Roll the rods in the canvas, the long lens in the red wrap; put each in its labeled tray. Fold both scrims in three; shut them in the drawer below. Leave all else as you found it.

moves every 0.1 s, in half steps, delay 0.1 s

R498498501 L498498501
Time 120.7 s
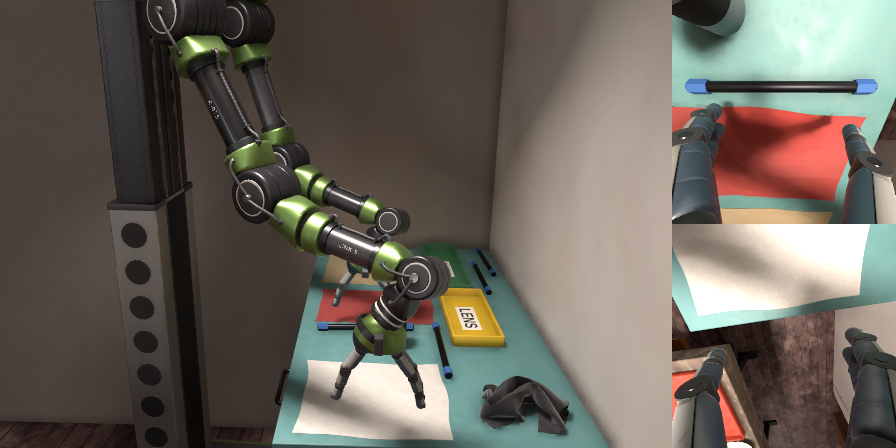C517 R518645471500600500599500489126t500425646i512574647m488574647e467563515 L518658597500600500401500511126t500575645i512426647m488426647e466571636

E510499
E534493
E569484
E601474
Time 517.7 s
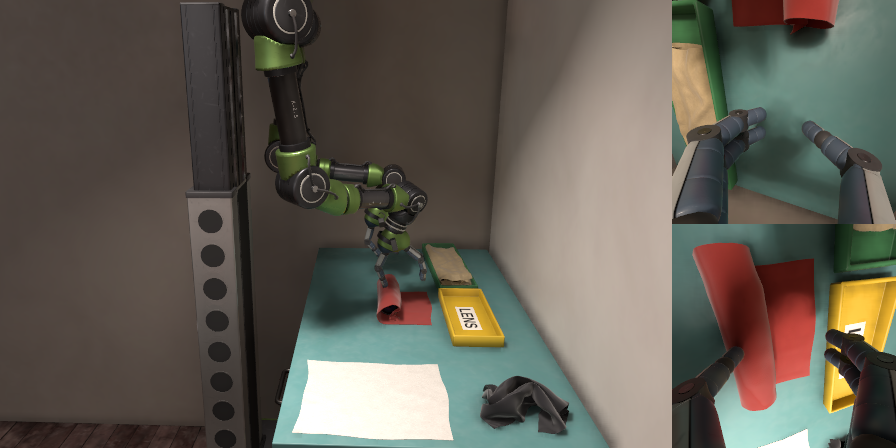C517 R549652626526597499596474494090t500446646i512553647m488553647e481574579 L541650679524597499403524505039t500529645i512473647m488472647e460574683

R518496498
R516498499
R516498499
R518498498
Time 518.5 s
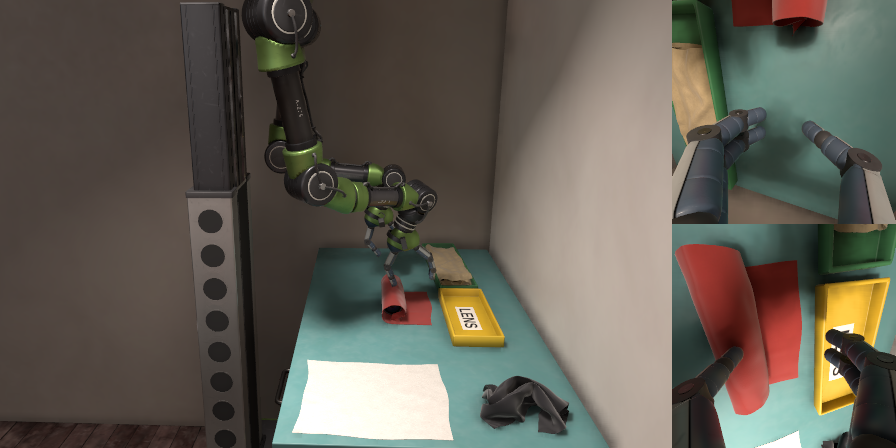C517 R555651625526597499596474494090t500446646i512553647m488553647e486573582 L541650679524597499403524505039t500529645i512473647m488472647e460574683

R510498498
hold
hold
hold
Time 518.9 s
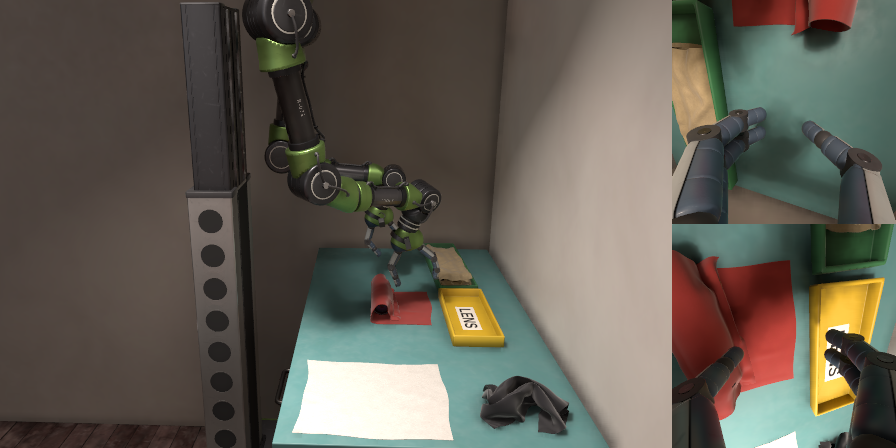C517 R557651625526597499596474494090t500446646i512553647m488553647e487573582 L541650679524597499403524505039t500529645i512473647m488472647e460574683

hold
hold
hold
hold
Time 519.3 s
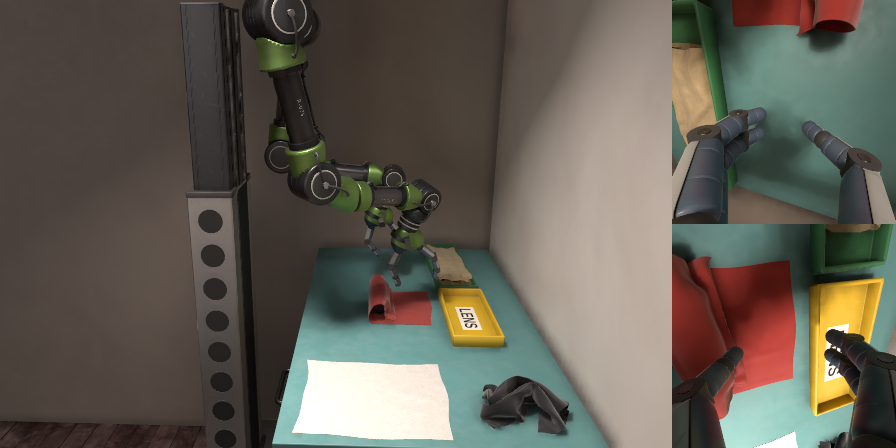C517 R557651625526597499596474494090t500446646i512553647m488553647e487573582 L541650679524597499403524505039t500529645i512473647m488472647e460574683

hold
hold
hold
hold
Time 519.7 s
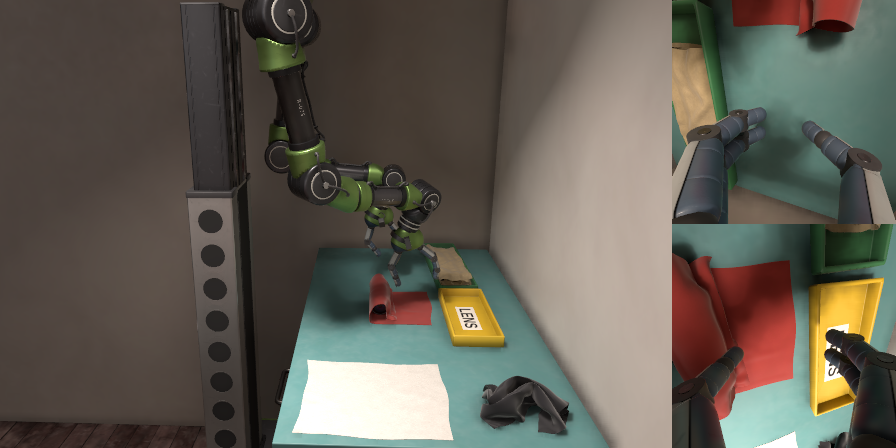C517 R557651625526597499596474494090t500446646i512553647m488553647e487573582 L541650679524597499403524505039t500529645i512473647m488472647e460574683

R492494500
R486490501
R472486502
R460486502
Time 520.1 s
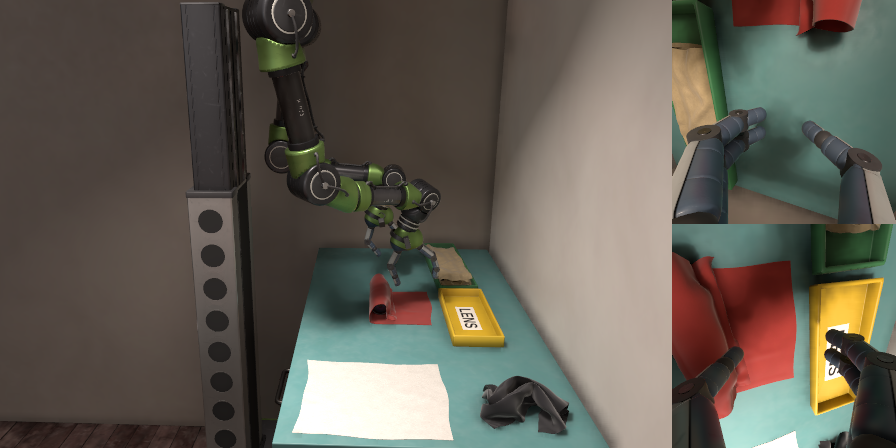C517 R556651625526597499596474494090t500446646i512553647m488553647e485573581 L541650679524597499403524505039t500529645i512473647m488472647e460574683

R443488501
R433494501
R429498502
R431502504
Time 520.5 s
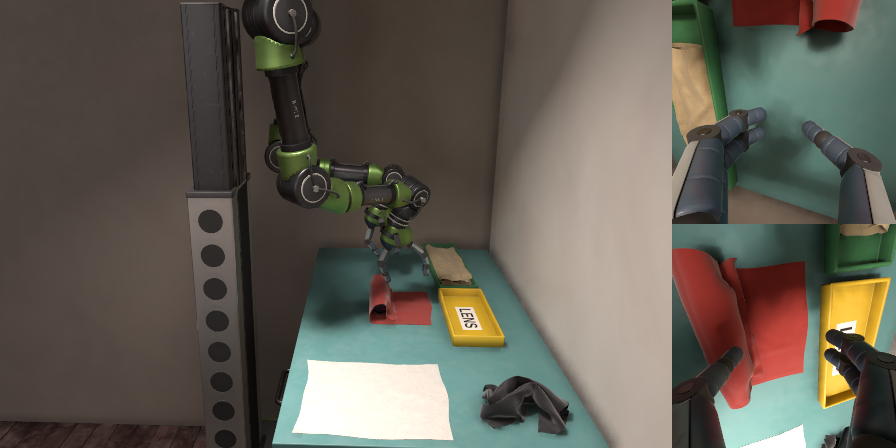C517 R547649626526597499596474494090t500446646i512553647m488553647e478574577 L541650679524597499403524505039t500529645i512473647m488472647e460574683

R439506502
R449514502
R460522502
R468528502
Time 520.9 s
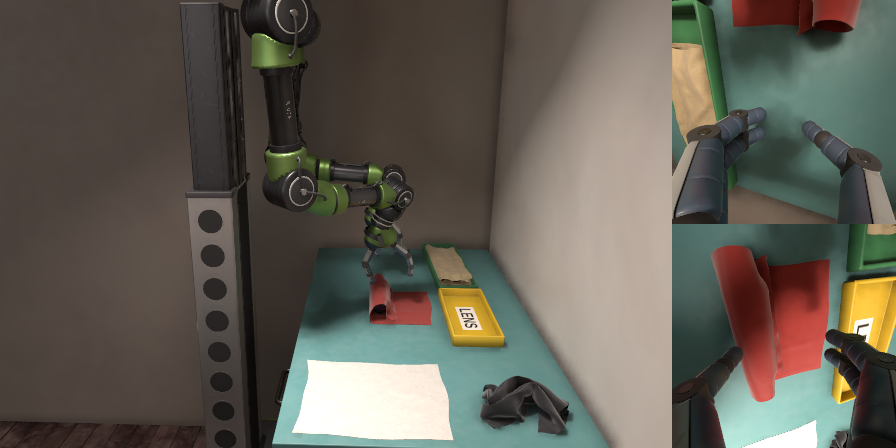C517 R537650626526597498596474494090t500446646i512553647m488553647e472575574 L541650679524597499403524505039t500529645i512473647m488472647e460574683

R476532501
R485532499
R494532499
R498530498
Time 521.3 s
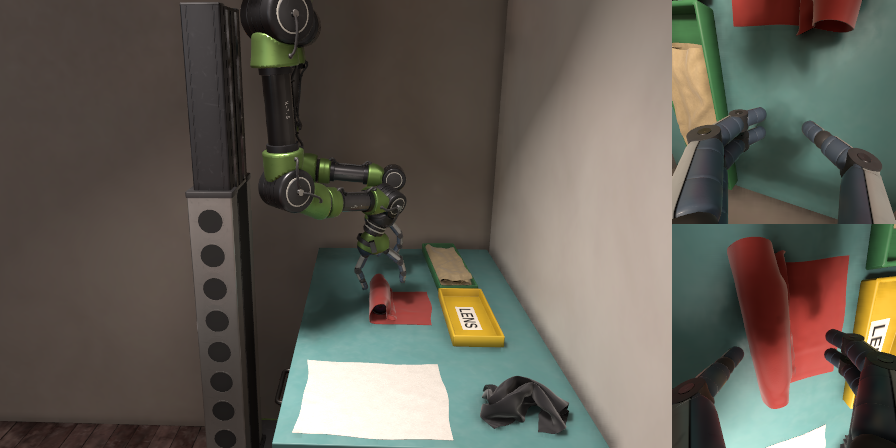C517 R533656627526597498596474494090t500446646i512553647m488553647e472575574 L541650679524597499403524505039t500529645i512473647m488472647e460574683

R500524500
R500518498
hold
hold
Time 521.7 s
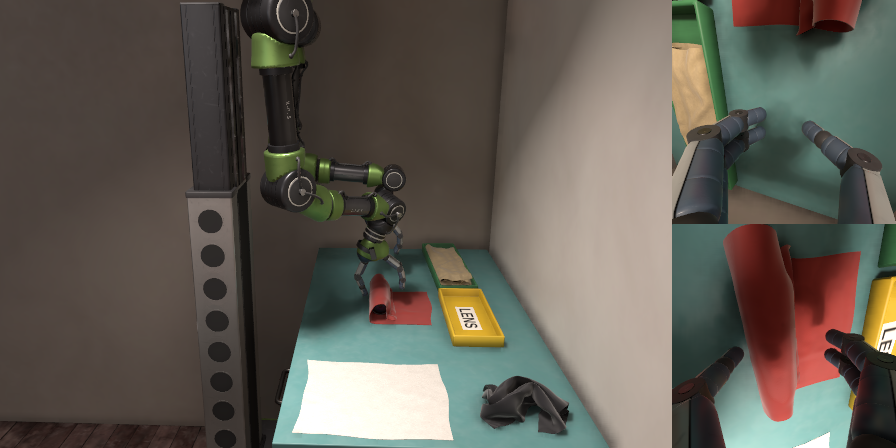C517 R534660627526597498596474494090t500446646i512553647m488553647e472575574 L541650679524597499403524505039t500529645i512473647m488472647e460574683

hold
hold
R502500500
R504500501
R510496500
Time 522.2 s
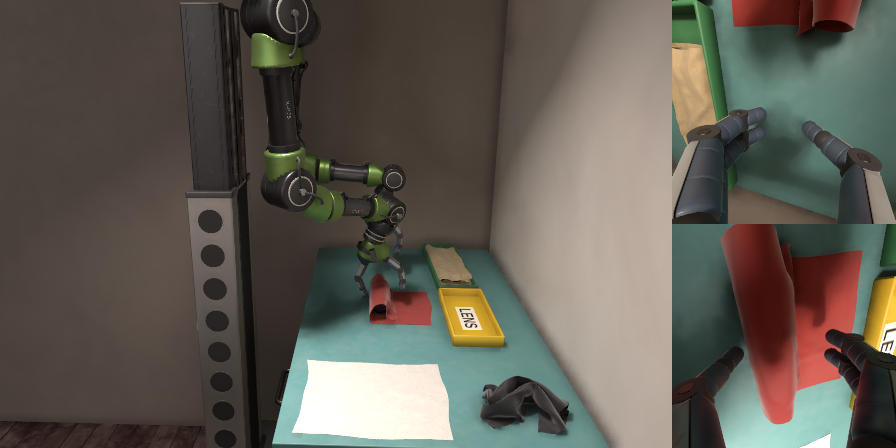C517 R534660627526597499596474494090t500446646i512553647m488553647e473575575 L541650679524597499403524505039t500529645i512473647m488472647e460574683

R512494500
R514490499
R512488500
R512486498
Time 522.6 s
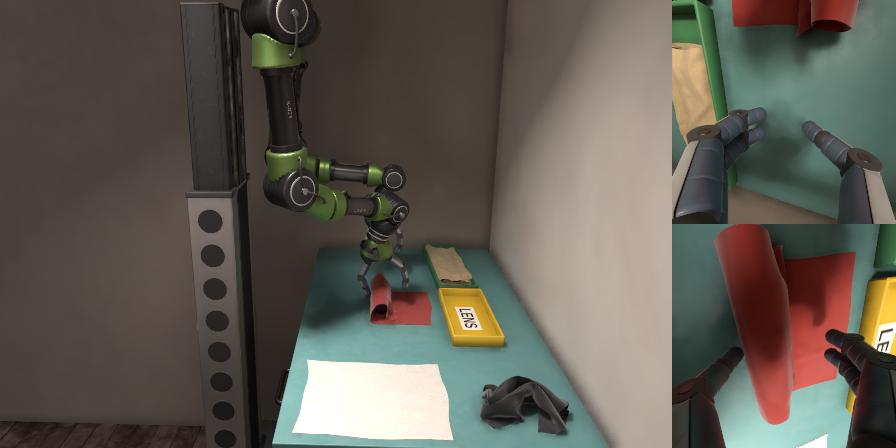C517 R537659627526597499596474494090t500446646i512553647m488553647e474575576 L541650679524597499403524505039t500529645i512473647m488472647e460574683

R512486498498500500500
R514488497
R514488499
R516488499
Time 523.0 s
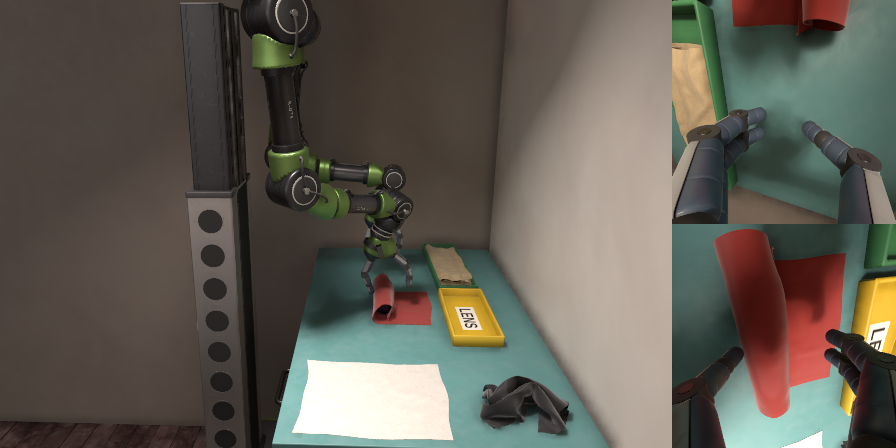C517 R539657626526597498597474494090t500446646i512553647m488553647e475575576 L541650679524597499403524505039t500529645i512473647m488472647e460574683

R516488499
R516490499
R514490499
R514490499
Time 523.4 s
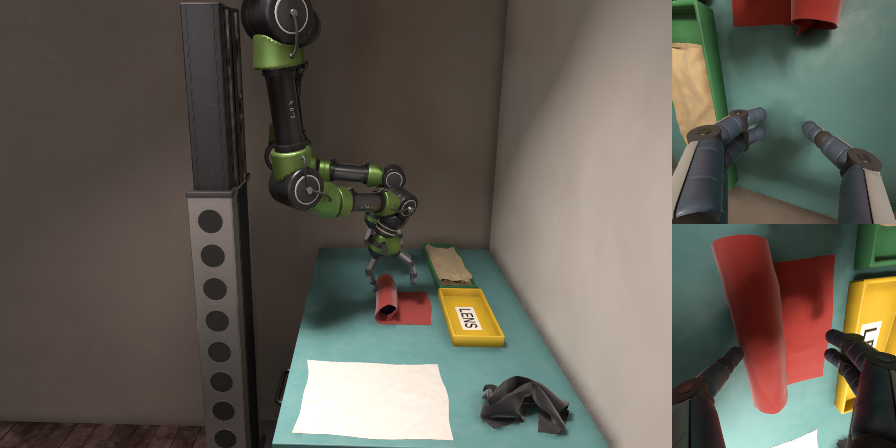C517 R542655626525597498597474494090t500446646i512553647m488553647e477575577 L541650679524597499403524505039t500529645i512473647m488472647e460574683

R516490499
R516492499
R518492496
R518492496
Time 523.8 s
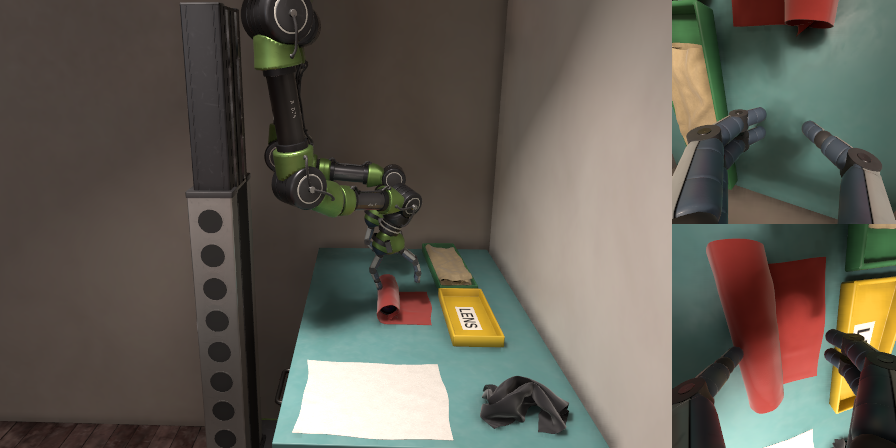C517 R545654626525597498597474494091t500445645i512553647m488553647e479574578 L541650679524597499403524505039t500529645i512473647m488472647e460574683

R518492496
R516494499
R518494498
R518496498t500502500
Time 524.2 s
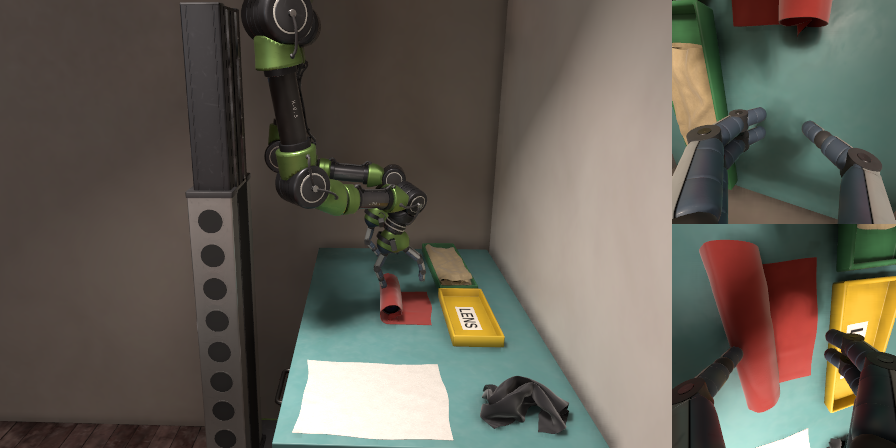C517 R548653626525597498597475494091t500445645i512553647m488553647e481574579 L541650679524597499403524505039t500529645i512473647m488472647e460574683

R518496498
R514498497
R510498498
hold
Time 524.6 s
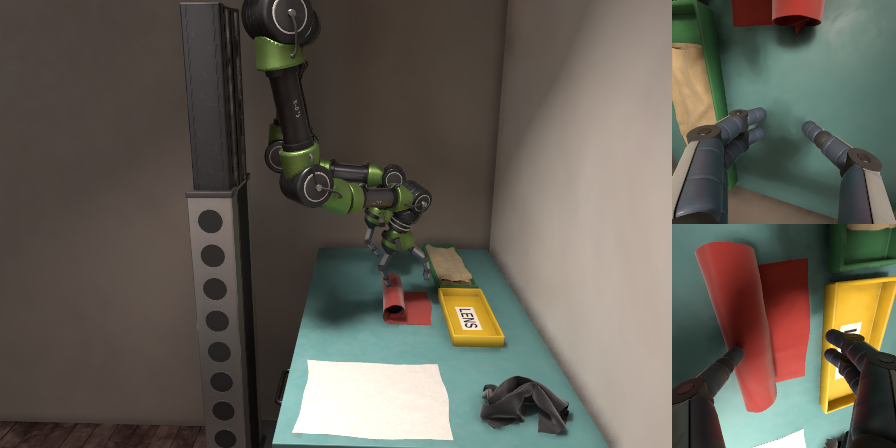C517 R551652626525597498597475494090t500446645i512553647m488553647e483574580 L541650679524597499403524505039t500529645i512473647m488472647e460574683

hold
hold
R504500499
R510498498
R514498499
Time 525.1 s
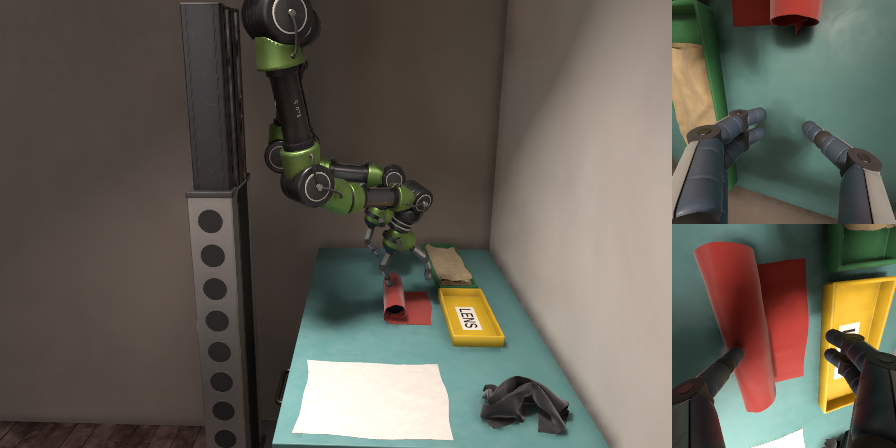C517 R551652625525597498597475494089t500447645i512553647m488553647e484573581 L541650679524597499403524505039t500529645i512473647m488472647e460574683

R516498499t500500501
R516500499
R516498499t500499500
R516498497
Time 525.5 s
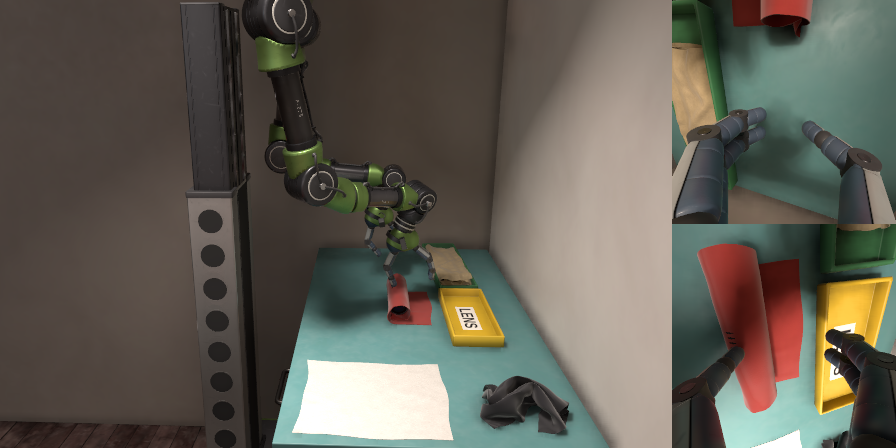C517 R554652625525597498597475494090t500446646i512553647m488553647e486573582 L541650679524597499403524505039t500529645i512473647m488472647e460574683

R516496499
R516498499
R518498498
R518500496
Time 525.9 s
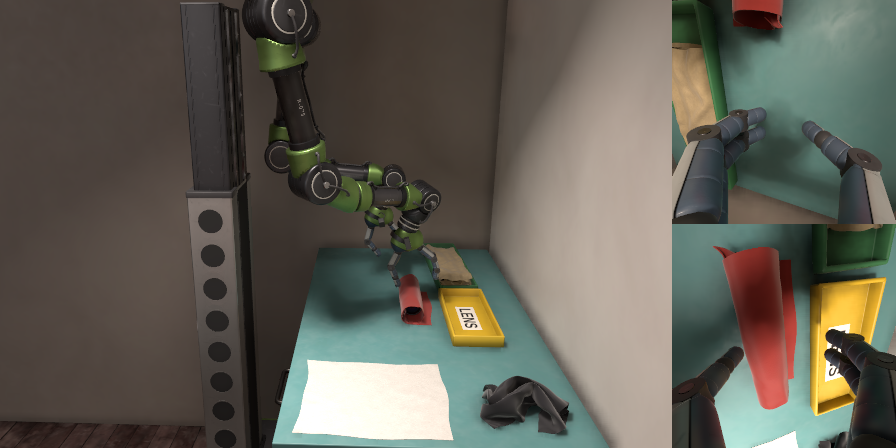C517 R557652625526597498596474494090t500446646i512553647m488553647e488572583 L541650679524597499403524505039t500529645i512473647m488472647e460574683

R518500496
R516500499
R514500499
R510500498
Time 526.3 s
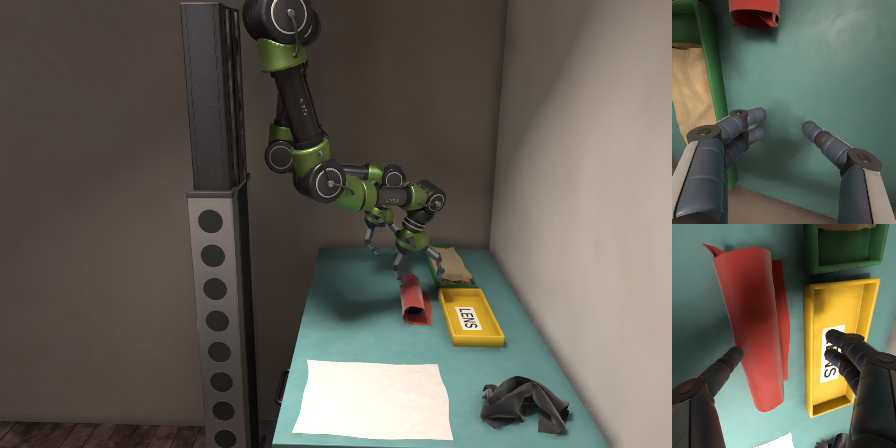C517 R561652625525597498597474494090t500446646i512553647m488553647e491572584 L541650679524597499403524505039t500529645i512473647m488472647e460574683

hold
hold
hold
R494498499
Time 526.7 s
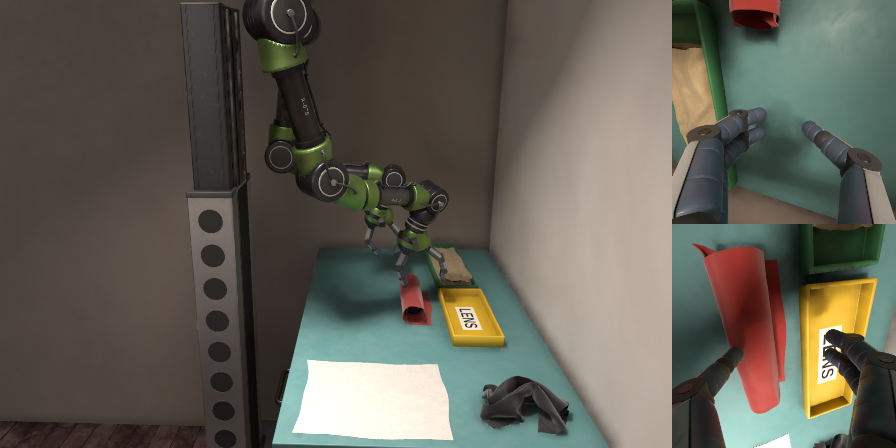C517 R562652625526597498596474494090t500446646i512553647m488553647e492571584 L541650679524597499403524505039t500529645i512473647m488472647e460574683

R488500500502500500500
R480502500
R473506499
R475512499
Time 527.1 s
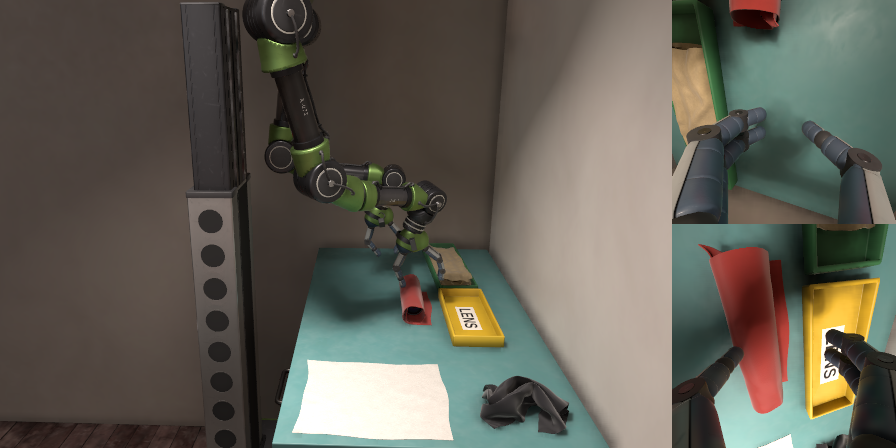C517 R559652625526597499596474494090t500446646i512553647m488553647e489572583 L541650679524597499403524505039t500529645i512473647m488472647e460574683

R477518498
R484524499
R487528498
R492528500
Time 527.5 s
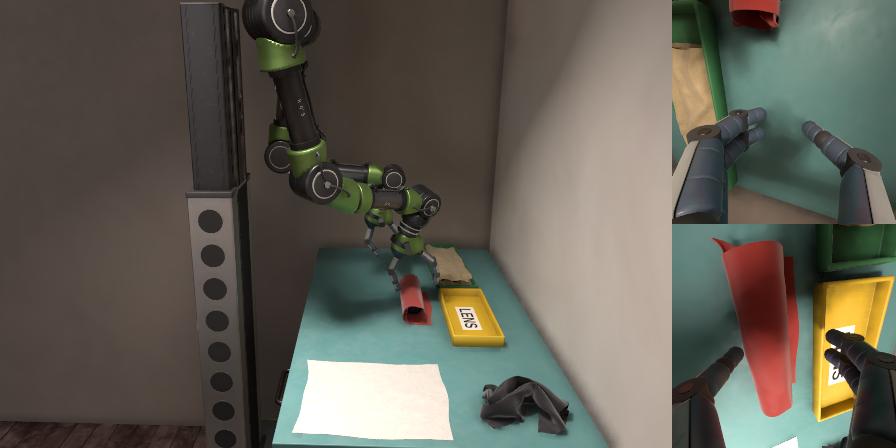C517 R556656625526597498596474494090t500446646i512553647m488553647e488572583 L541650679524597499403524505039t500529645i512473647m488472647e460574683

R496522499
hold
R498506498
hold
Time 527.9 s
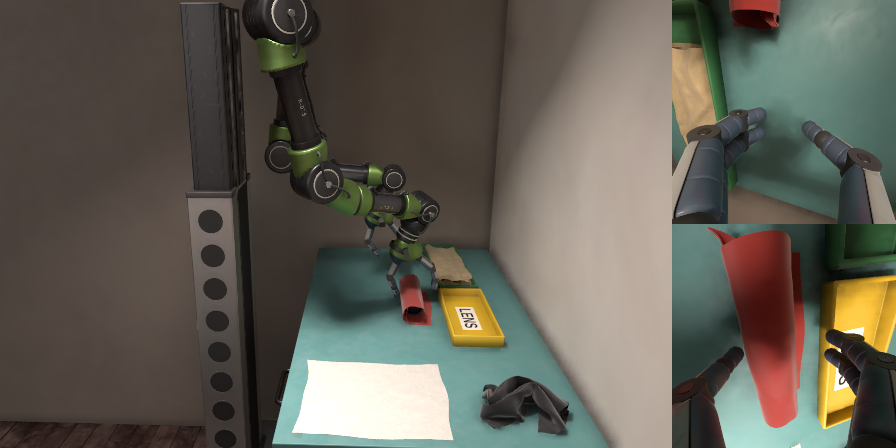C517 R556659625526597498596474494090t500446646i512553647m488553647e488572583 L541650679524597499403524505039t500529645i512473647m488472647e460574683

hold
hold
R502498500
R504498499
R508496498500500498500
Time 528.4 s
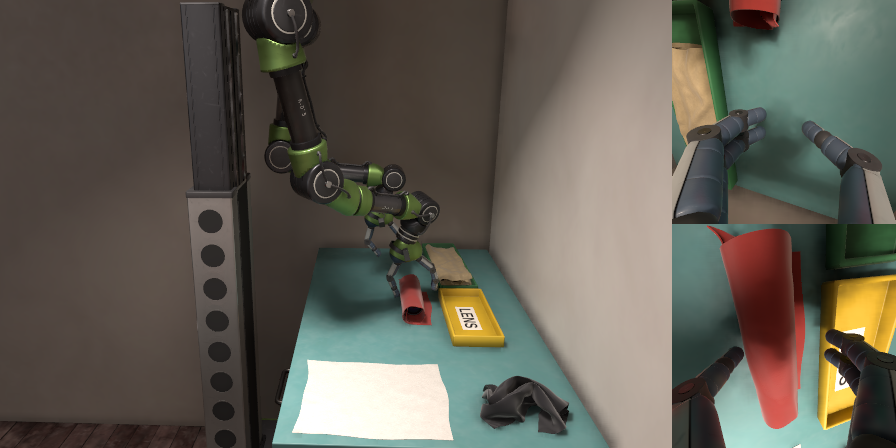C517 R556659625526597499596474494090t500446646i512553647m488553647e489572583 L541650679524597499403524505039t500529645i512473647m488472647e460574683

R510492498
R514488497
R514486499
R514486499
